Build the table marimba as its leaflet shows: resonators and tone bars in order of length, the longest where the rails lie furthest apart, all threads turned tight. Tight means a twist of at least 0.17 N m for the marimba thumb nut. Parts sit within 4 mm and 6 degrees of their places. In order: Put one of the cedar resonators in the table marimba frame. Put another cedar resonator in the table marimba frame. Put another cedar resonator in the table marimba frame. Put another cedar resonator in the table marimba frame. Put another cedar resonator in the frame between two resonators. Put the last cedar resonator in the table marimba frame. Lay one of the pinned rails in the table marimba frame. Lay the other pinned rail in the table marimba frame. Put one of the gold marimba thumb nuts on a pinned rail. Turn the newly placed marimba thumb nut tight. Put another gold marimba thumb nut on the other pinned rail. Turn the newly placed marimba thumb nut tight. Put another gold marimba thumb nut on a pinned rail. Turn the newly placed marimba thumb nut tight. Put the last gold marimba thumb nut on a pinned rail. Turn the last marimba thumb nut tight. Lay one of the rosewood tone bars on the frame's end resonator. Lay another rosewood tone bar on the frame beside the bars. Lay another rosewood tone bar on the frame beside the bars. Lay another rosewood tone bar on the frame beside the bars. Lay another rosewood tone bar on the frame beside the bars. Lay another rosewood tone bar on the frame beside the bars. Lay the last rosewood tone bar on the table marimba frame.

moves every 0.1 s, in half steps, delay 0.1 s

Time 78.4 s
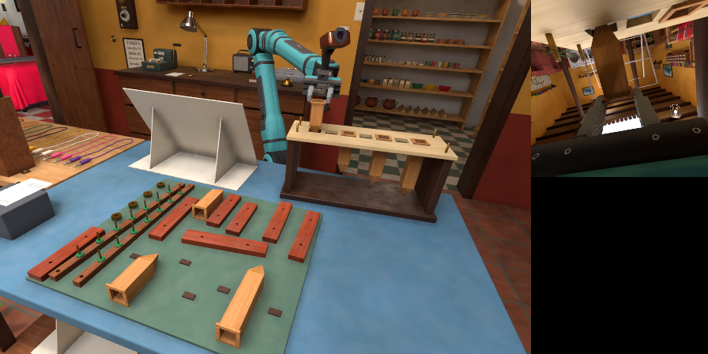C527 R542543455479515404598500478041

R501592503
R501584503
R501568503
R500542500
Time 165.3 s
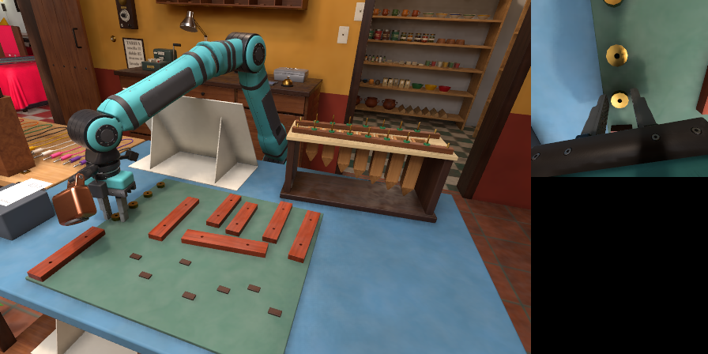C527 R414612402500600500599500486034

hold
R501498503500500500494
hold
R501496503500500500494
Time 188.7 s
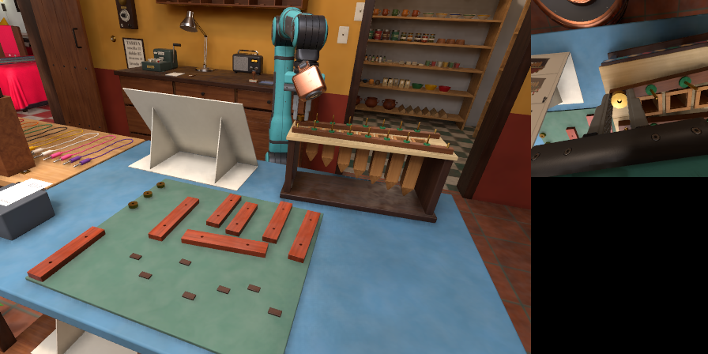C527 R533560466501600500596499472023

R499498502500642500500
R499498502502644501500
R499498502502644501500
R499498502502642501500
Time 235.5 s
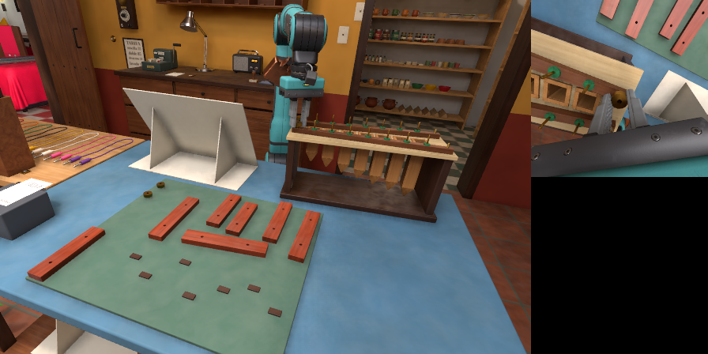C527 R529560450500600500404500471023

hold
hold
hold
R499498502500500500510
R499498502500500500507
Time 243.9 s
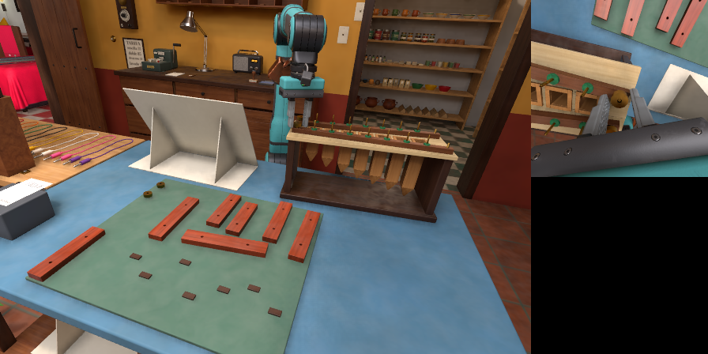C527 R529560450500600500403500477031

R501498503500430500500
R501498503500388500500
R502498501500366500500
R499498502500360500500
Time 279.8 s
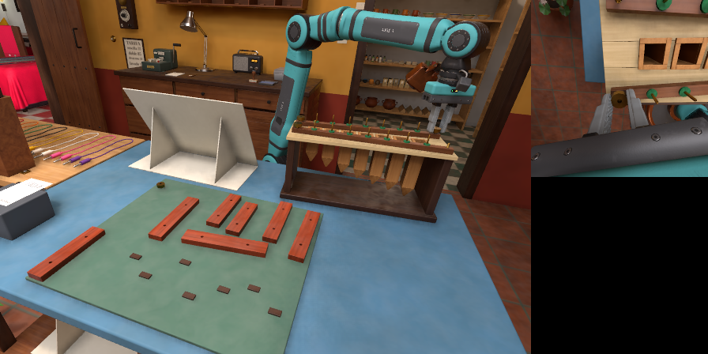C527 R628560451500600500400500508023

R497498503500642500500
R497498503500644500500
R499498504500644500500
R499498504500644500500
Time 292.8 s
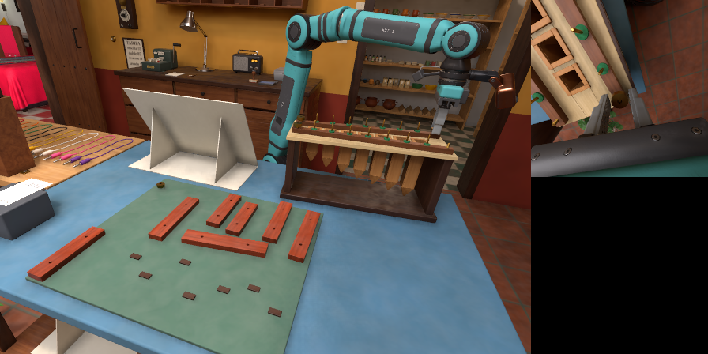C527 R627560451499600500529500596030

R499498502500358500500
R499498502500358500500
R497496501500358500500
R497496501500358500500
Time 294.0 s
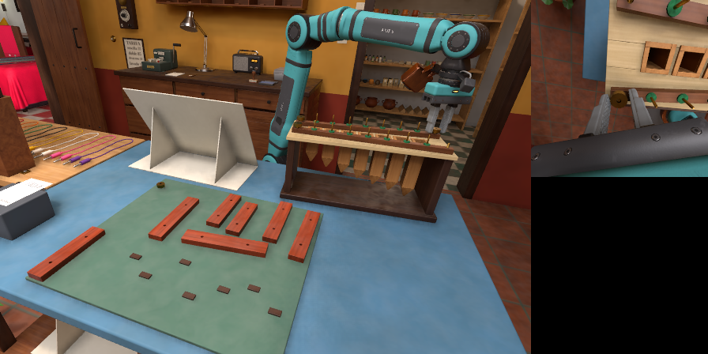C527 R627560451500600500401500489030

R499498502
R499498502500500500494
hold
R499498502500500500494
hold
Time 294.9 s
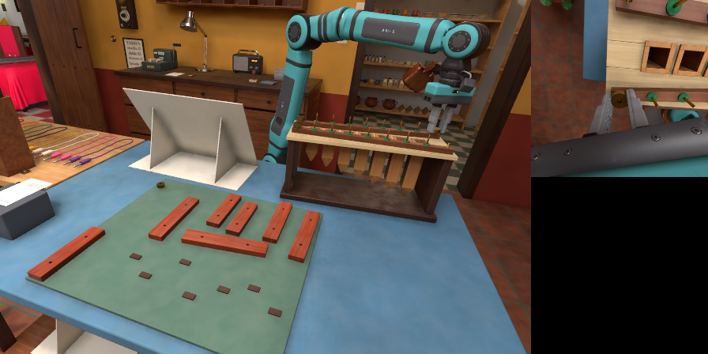C527 R628560451499600500400499495023

R499498502498642499500
R499496502498644499500
R499498502498646499500
R499496502499646497500
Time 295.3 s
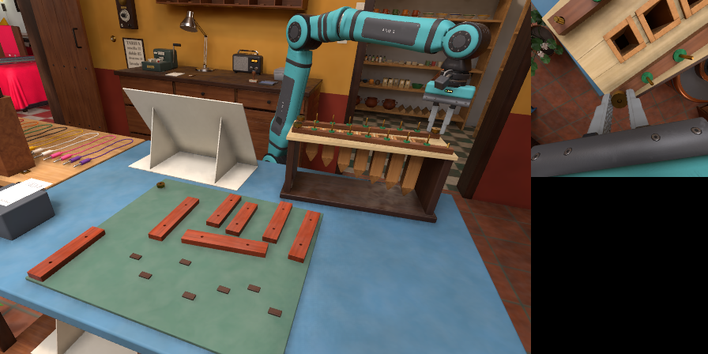C527 R628560451499600500423499564023

R499496502498648499500
R499496502498648499500
R499496502498646499500
R499496502498646499500
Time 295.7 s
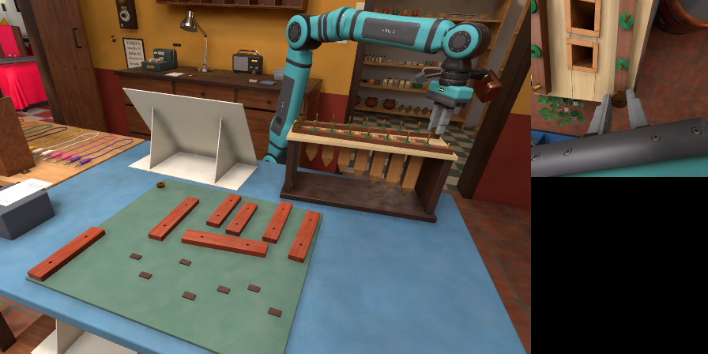C527 R627560451499600501495499600023

R499496502498646499500
R499496502498648499500
R499496502497648501500
R499496502497646501500
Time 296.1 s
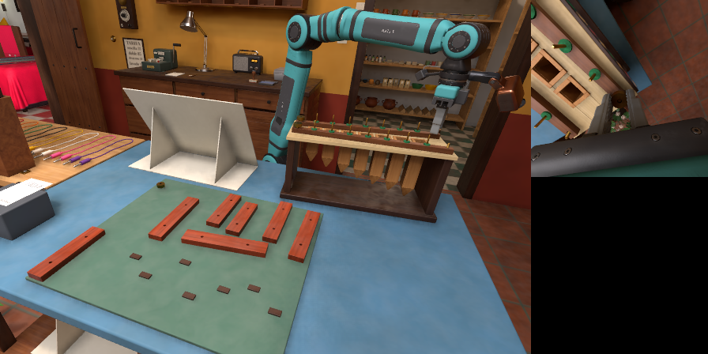C527 R628560451500600501570499571023

R497496501497646501500
R497496501497646501500
R497496501499646502500
R497496501499646502500
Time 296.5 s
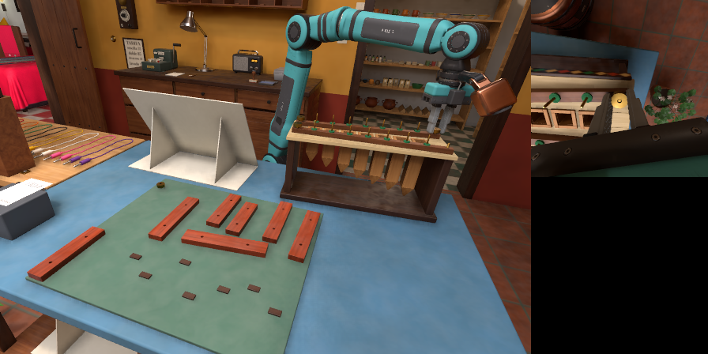C527 R628560451500600500600500496023

R497496501499648502500
R497496501499648502500
R497496501499648502500
R497496501500646500500
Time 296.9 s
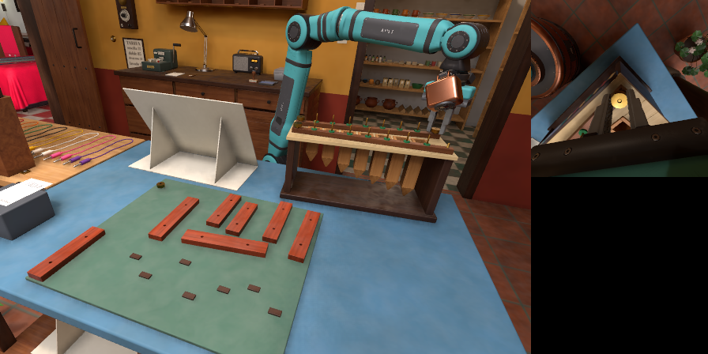C527 R628560451501600500565500424023

R497496501500640500500
R499496502502602501500
R499498502502558501500
hold
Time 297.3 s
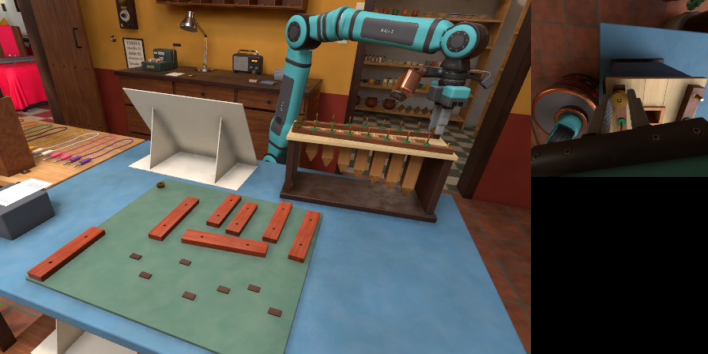C527 R627560451500600499494499400025

hold
R497498501500502500504
hold
hold
hold
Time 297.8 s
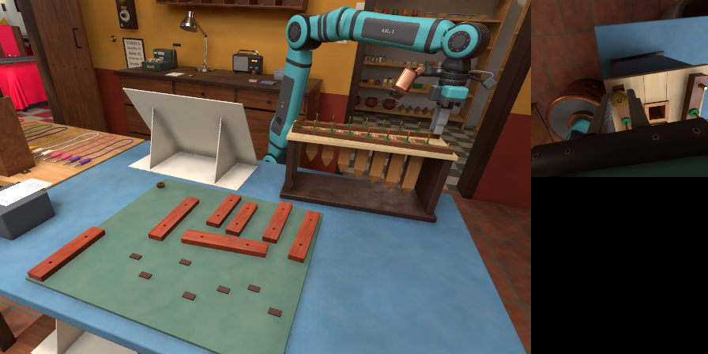C527 R628560451500600500484500401024

R497498501500500500510
R497498501500500500507
hold
R499496504
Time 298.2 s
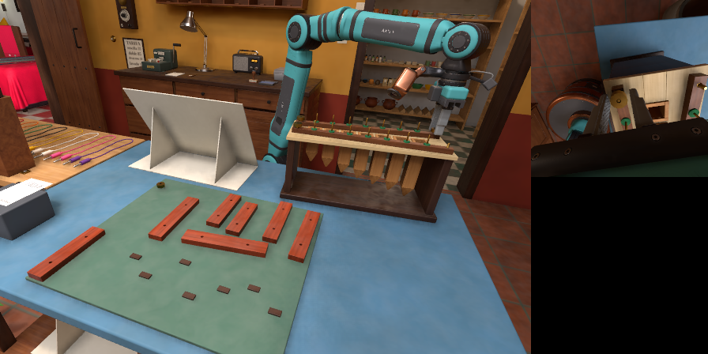C527 R627560451500600500484500401031

R497482503
R490458503
R465438501501494498500
R427432499503488499500
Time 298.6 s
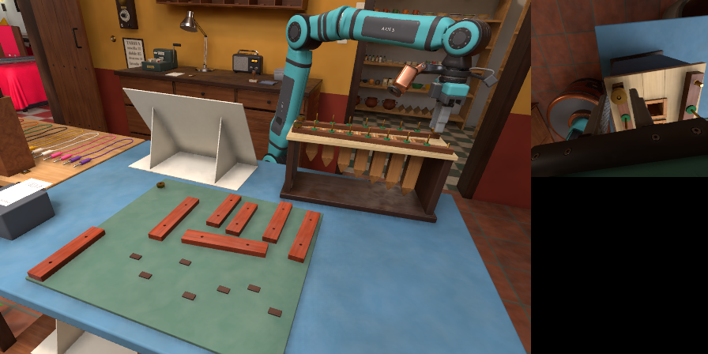C527 R627557451500600500484500401031

R389442499505482498503
R365456498507478498500
R357468497507476498500
R355474497506474500500
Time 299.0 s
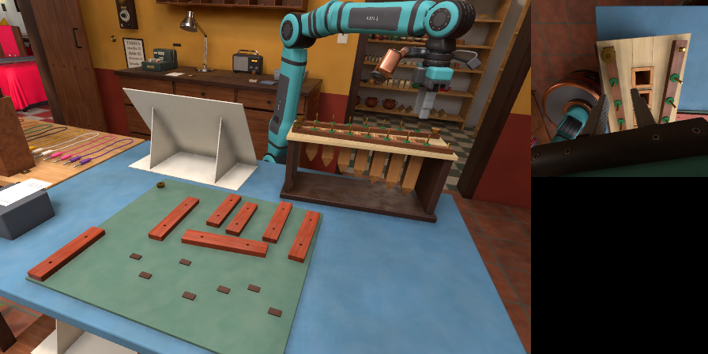C527 R610548451501600503495503400034

R353478496508474501500
R353480498508474501500
R351482495508474501500
R351484495506474500500
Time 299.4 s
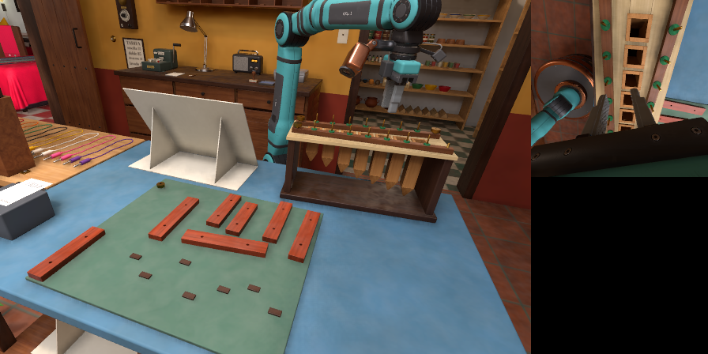C527 R587545450501600508509508401034

R352488493506474500500
R352494493507474498500
R352500493505474498500
R351504491505474498500
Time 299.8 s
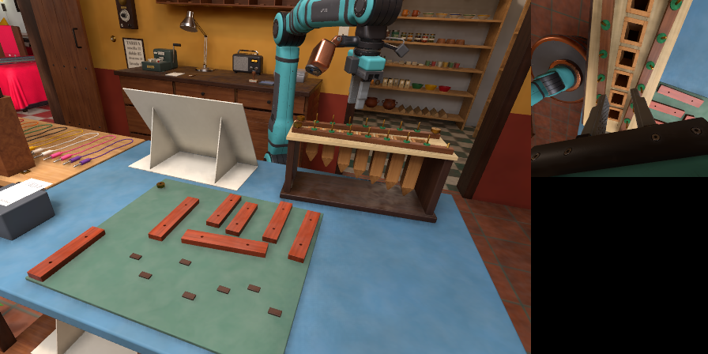C527 R563543449500599512524512404034

R351508491505476498500
R353512491505476498500
R354518494506476496500
R355522497504474495500
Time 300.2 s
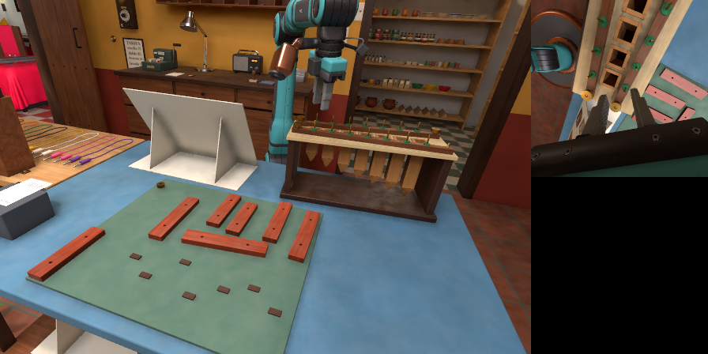C527 R540545447501599515537514408034

R355528497504474495500
R357532497505474493500
R356538499505476493500
R358542500505476493500
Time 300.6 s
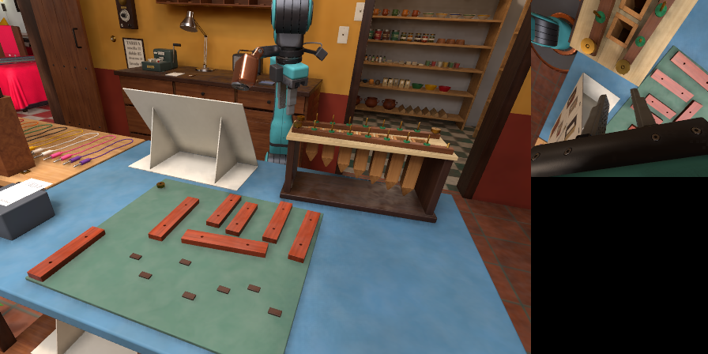C527 R517549447503598518551514415034

R360548501503476493500
R364552502504476491500
R366556501504478491500
R366560501504478491500
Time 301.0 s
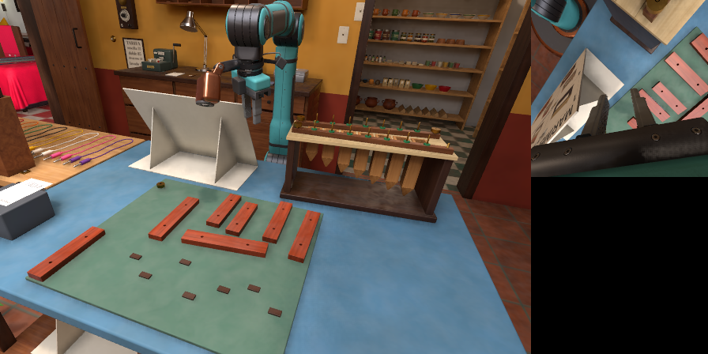C527 R494557447506598521562513423034

R369562500504478491500
R371566499503478488500
R372570497503478488500
R372572497503478488500
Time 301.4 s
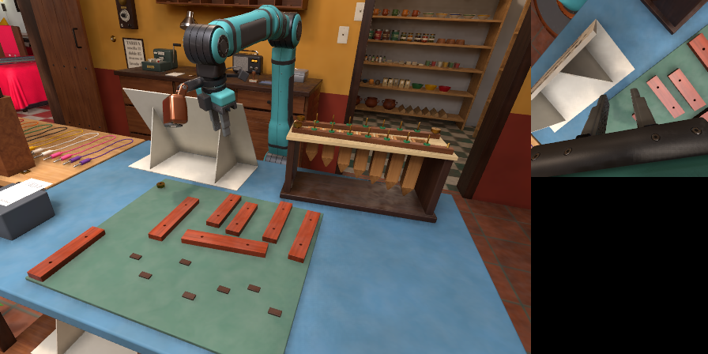C527 R473567447510597524572510431034

R374572498504478491500
R374570498504478489500
R377572497504478489500
R379576497503480488500
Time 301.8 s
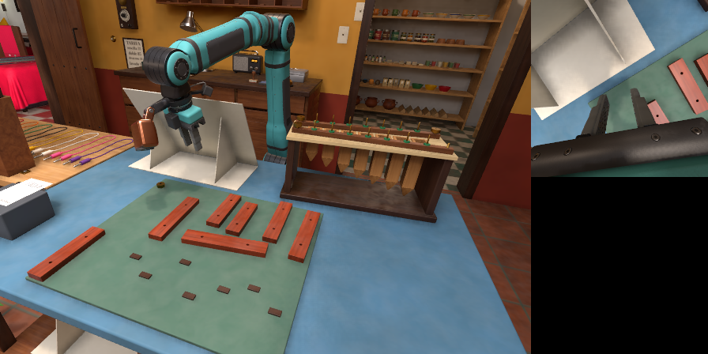C527 R453579446514595527580506441034

R387586498502480490500
R397596500503482493500
R418598500502486494500
R444594500501490496500
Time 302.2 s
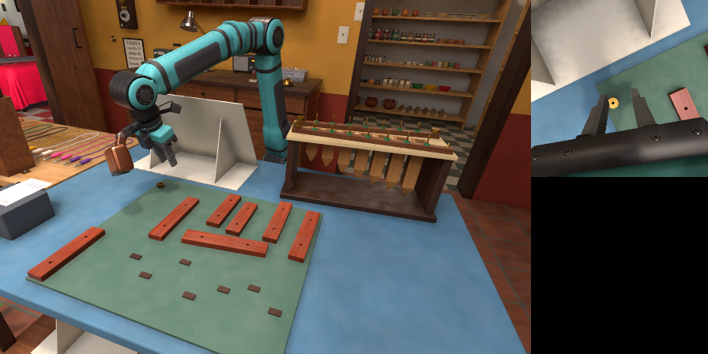C527 R434594446516594531587501450034

R468574500
R487544501
hold
hold
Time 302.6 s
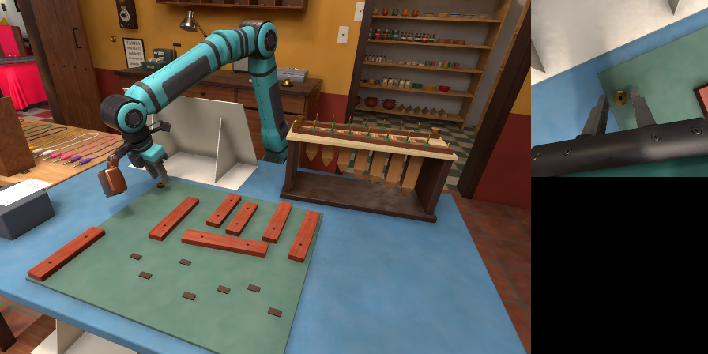C527 R428605445517593532588500453034

R501498503500500500500
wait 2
R500506500
R500514500
R500524500
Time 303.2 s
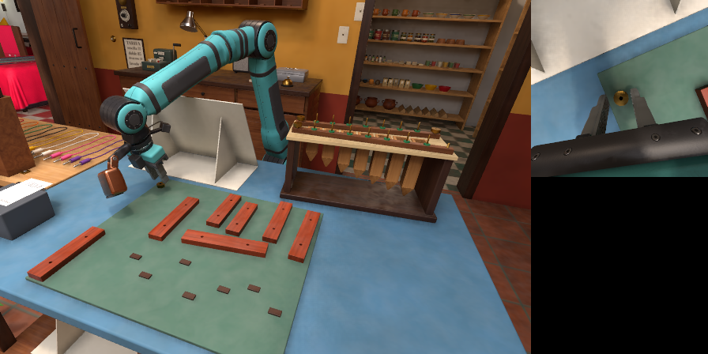C527 R428606445517593532588500453034

R502526501
R502520501
R502512501
R502504501
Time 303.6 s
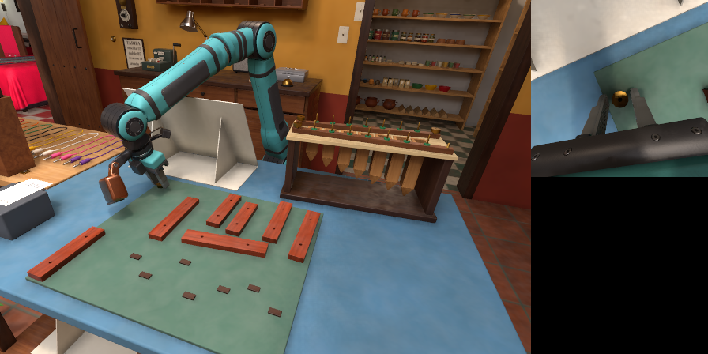C527 R428610445517593532588500453034

hold
hold
R501498503500500500494
hold
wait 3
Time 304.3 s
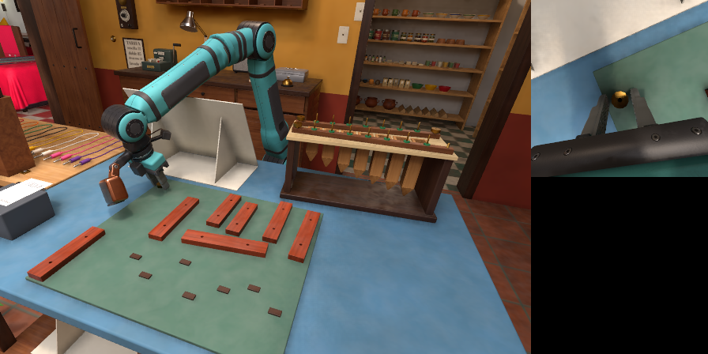C527 R428611445517593532588500453034

R502496501500500500494
hold
R502496501500500500494
hold
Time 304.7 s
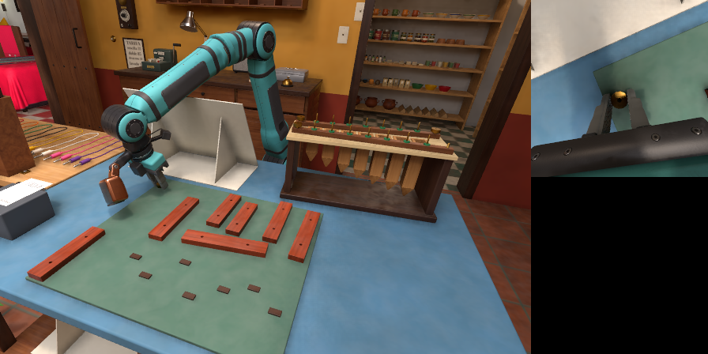C527 R428611445517593532588500453024

R501498503499500502494
hold
hold
R502496501
hold
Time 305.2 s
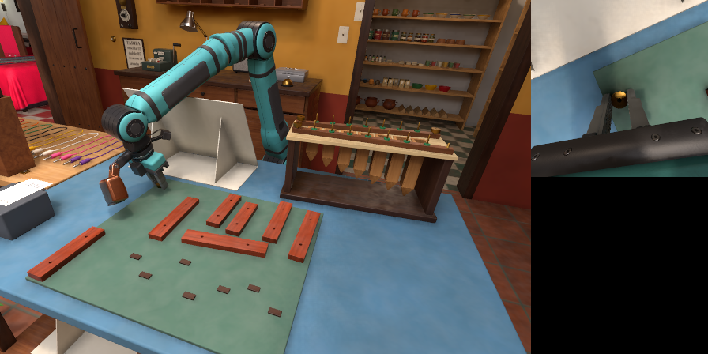C527 R428611445517593532588500453024

hold
hold
hold
R504496501
R506496502
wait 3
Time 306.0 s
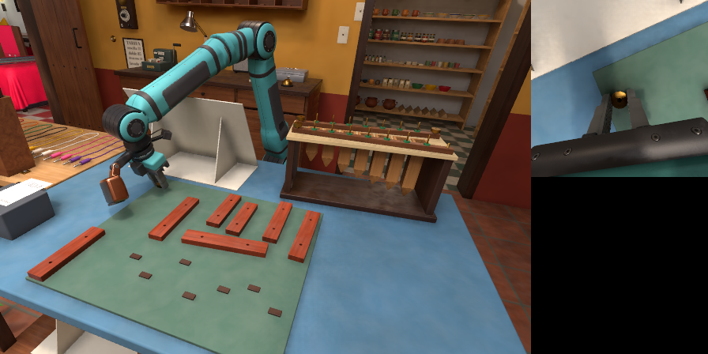C527 R428611445517593532588500453024

R504470501500498500500
R513442501498494499500
R539412498498486499500
R571400496498476499500
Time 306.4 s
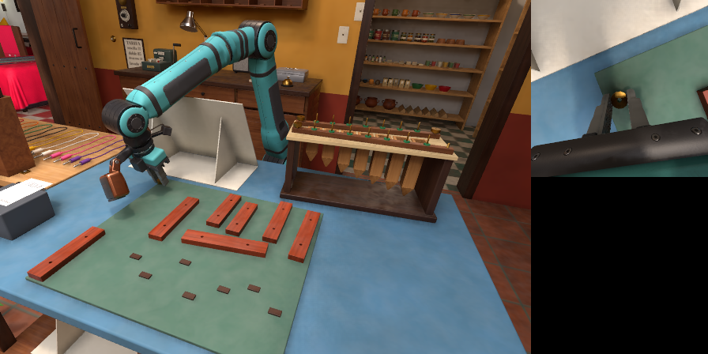C527 R429606445516593532589500454024

R600402492500466500500
R613408491498460499500
R621414492498456499500
R621416492498456499500
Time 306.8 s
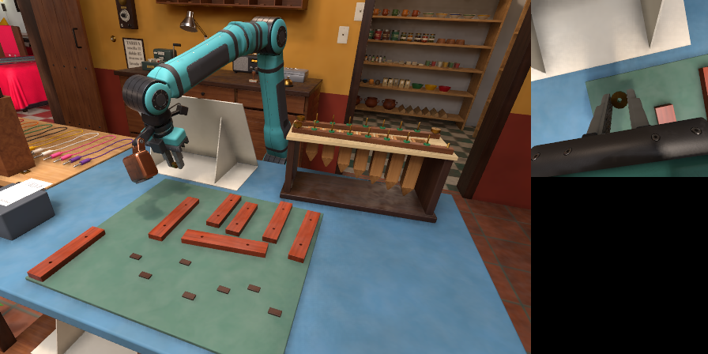C527 R444591444510594533596500472024

R624418491498456499500
R625418489499456497500
R625420489499456497500
R625420489499456497500
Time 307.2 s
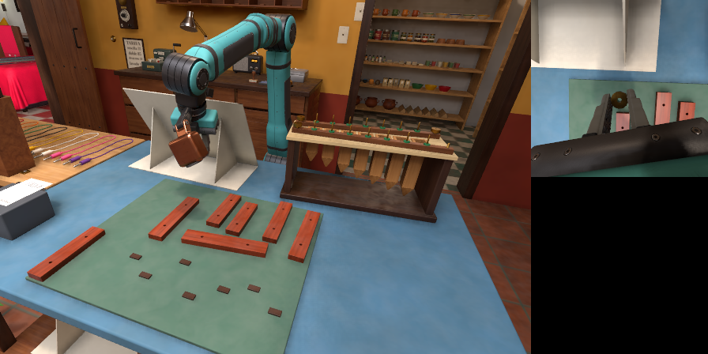C527 R464578442501594534600500497024

R627422488498456499500
R628424486498454499500
R631430485498454499500
R631434483498454499500
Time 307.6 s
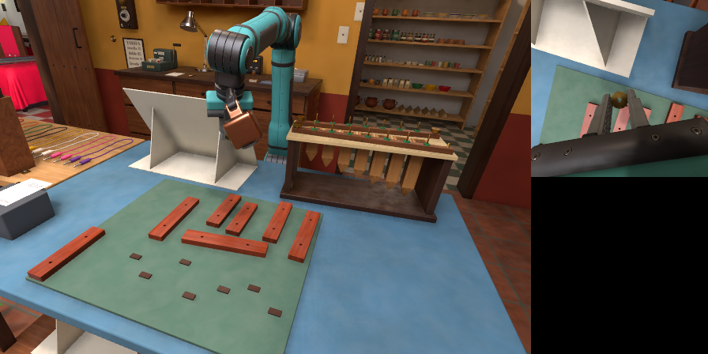C527 R484566439493594533597500523024

R633438484499452497500
R634442482499452497500
R636446483499452497500
R638452482498452499500
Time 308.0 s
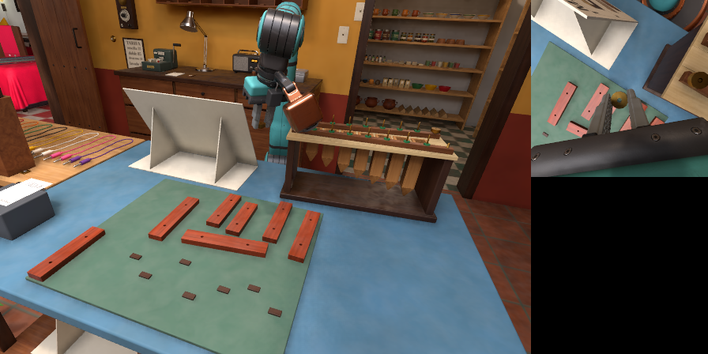C527 R506556436485595529588500548024

R641458485498450499500
R643462486498450499500
R643466486500450500500
R643470486500450500500
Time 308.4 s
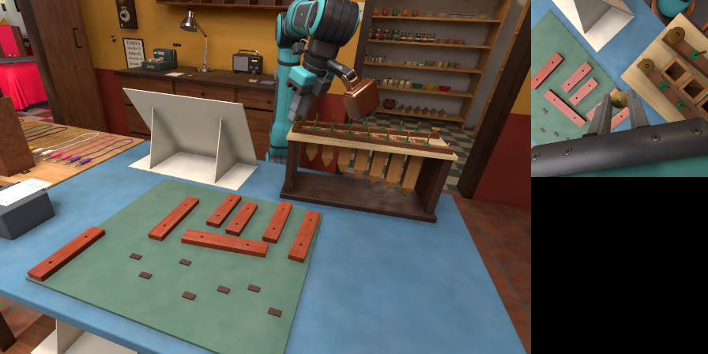C527 R528549433477595522571500571024

R645476486500450500500
R647482487500450500500
R647488487500448500500
R647492487500448500500
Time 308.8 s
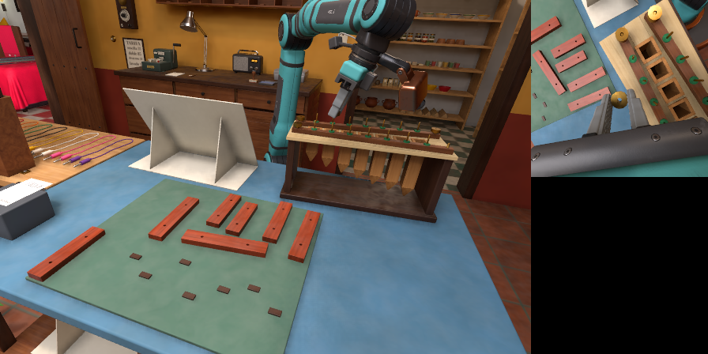C527 R552545431471594515548501588024

R647498487500448500500
R647502487500450500500
R648506485501450503500
R648508485501450503500
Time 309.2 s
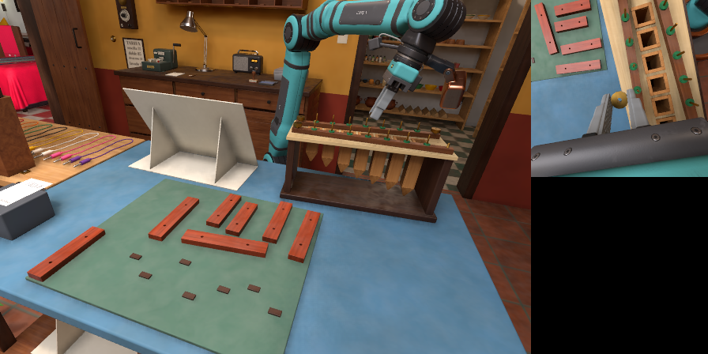C527 R575545428467594506521501598024

R648512483501448503500
R647512483500448500500
R647516483500450500500
R641522485500452500500
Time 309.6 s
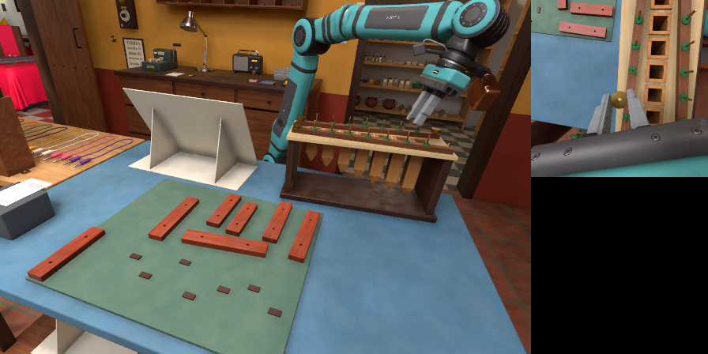C527 R600547425465594497492500600024

R622534486500458500500
R592540491500468500500
R553532495500480500500
hold
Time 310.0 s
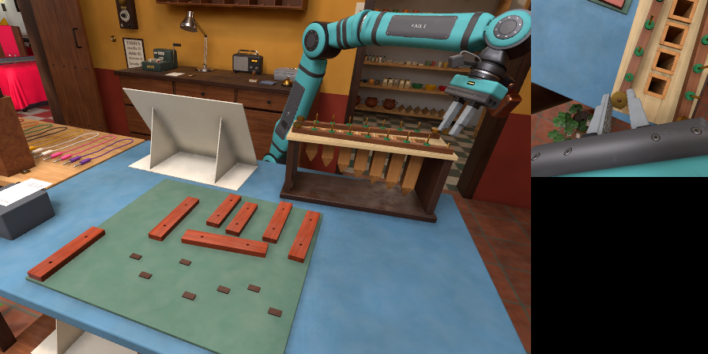C527 R619552423466593489470500595024

hold
hold
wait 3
R496496500
hold
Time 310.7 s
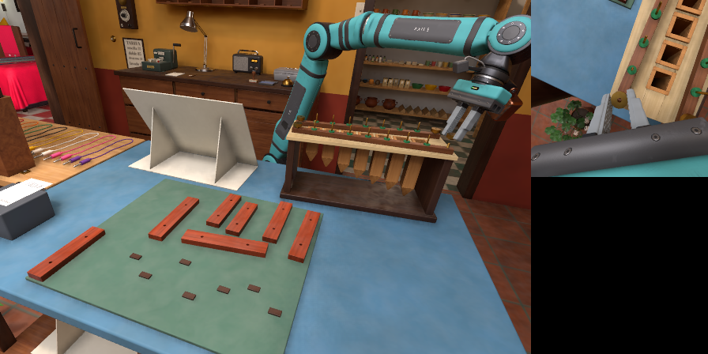C527 R621554422466593488467500595024

hold
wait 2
R497502503
R496508505
R496512505
